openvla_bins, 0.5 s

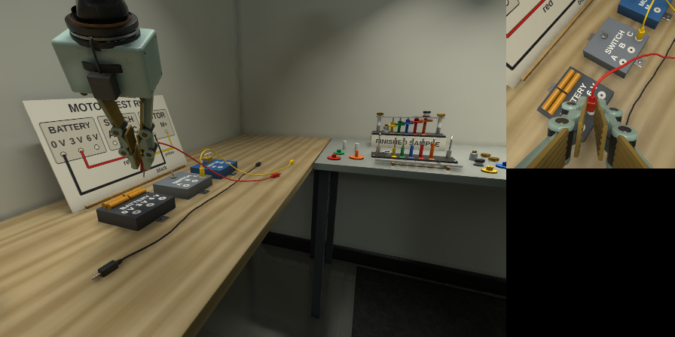R -232 -24 545, -10 70 71, 99 6 8, 12. Camera 283, -2 -96 -29

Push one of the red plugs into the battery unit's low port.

129 155 141 165 92 108 0
